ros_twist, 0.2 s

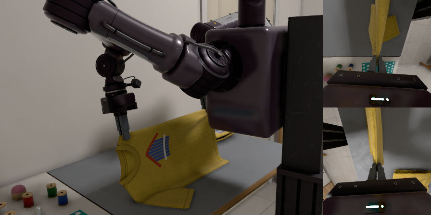R 290 -157 199, -21 2 -98, 97 -11 -21, 3. L 335 229 199, -20 3 -98, -97 11 21, 4. Base. Camera -303 828 494, 62 -75 -24, -78 -63 -5

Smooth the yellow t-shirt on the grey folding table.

right_twist: {linear: {x: -0.015, y: 0.000, z: 0.008}, angular: {x: -0.01, y: 0.03, z: -0.01}}
right_gripper: {position: 0.000}
left_twist: {linear: {x: -0.013, y: 0.003, z: 0.010}, angular: {x: -0.02, y: 0.04, z: 0.00}}
left_gripper: {position: 0.001}
cmd_vel: {linear: {x: 0.000, y: 0.000}, angular: {z: 0.00}}
